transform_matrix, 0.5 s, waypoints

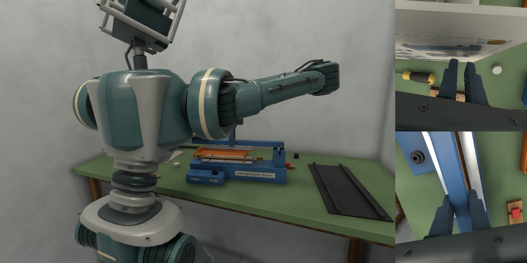R 331 -170 149, 0 0 -100, 99 14 0, 22. L 427 230 185, 0 0 -100, -16 -99 0, 11. Base. Camera -437 -404 391, 87 44 -23, 44 -90 -6
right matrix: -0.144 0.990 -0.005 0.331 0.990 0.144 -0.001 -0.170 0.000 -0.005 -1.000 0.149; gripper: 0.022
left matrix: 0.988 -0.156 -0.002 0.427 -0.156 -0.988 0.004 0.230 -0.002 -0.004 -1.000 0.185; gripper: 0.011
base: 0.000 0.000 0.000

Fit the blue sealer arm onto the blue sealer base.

right matrix: -0.170 0.985 -0.005 0.328 0.985 0.170 -0.001 -0.171 0.000 -0.005 -1.000 0.147; gripper: 0.000
left matrix: 0.988 -0.156 -0.001 0.427 -0.156 -0.988 0.004 0.230 -0.002 -0.004 -1.000 0.185
